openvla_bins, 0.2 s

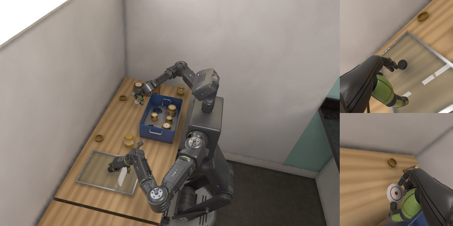R -227 -80 1865, -9 72 68, -54 -61 58, 29, tips 16 17 107, 16 78 108, 6 44 65, -10 42 57, -22 41 52. L -280 324 1480, -8 73 68, 95 25 -16, 76, tips 15 -1 124, 23 -92 126, 6 -93 125, -10 -40 66, -22 -39 60. Base. Camera 1348, 9 -73 -68

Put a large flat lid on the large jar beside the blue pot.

123 148 96 128 121 122 37 128 128 128 128 128 128 128 128 128 128 128 128 128 128 128 128 128 128 128 128 128 203 128 128 128 128 128 128 128 128 128 128 128 128 128 128 128 128 128 128
